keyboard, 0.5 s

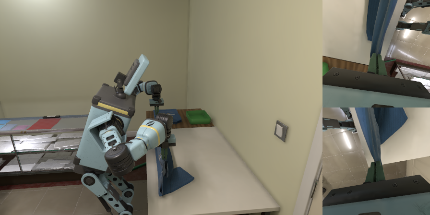R 7 618 929, -1 100 0, 99 1 11, 3. L -45 618 1548, 1 100 0, -99 1 -11, 3. Base. Camera 875, 0 34 94, 100 1 0

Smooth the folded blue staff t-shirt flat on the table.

R> d21 f17 w3 j1 x2 L> d21 f17 w3 j1 x2
